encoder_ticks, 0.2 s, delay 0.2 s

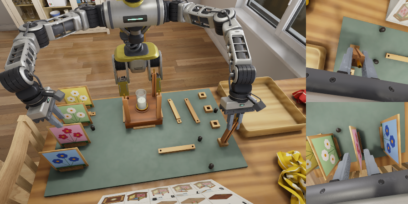R joints 100 42 -97 54 -74 92 -77, 568 -328 197, 0 17 -99, 100 -1 0, 30. L joints 103 31 -121 49 -71 60 14, 664 315 154, 35 0 -94, -1 -100 0, 20. Torso joints 411. Base. Camera 993 -46 732, -65 10 -75, 15 99 0
3181,2521,945,2660,1204,3091,1170,30,3217,2401,676,2604,1244,2731,2203,20,411,0,0,2048

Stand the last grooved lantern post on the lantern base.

3181,2521,945,2661,1204,3091,1171,30,3237,2401,681,2603,1246,2754,2200,0,411,0,0,2048
